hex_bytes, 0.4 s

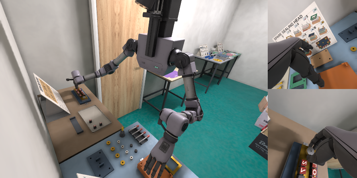R -561 734 1189, 0 100 0, -41 0 91, 23, tips 13 25 124, 22 64 126, 5 64 126, -12 43 56, -28 40 50. L 148 596 344, 0 100 0, 69 0 73, 96, tips 15 12 123, 26 -105 124, 5 -106 125, -16 -106 122, -40 -102 103. Base. Camera 795, 4 51 86, 100 -8 0

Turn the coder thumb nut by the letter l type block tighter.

80080080080080080096D8127998038108898028008708037FF7F38417FC7F782E800800800800800800000800800800800800800800800800800800800800800800800800800
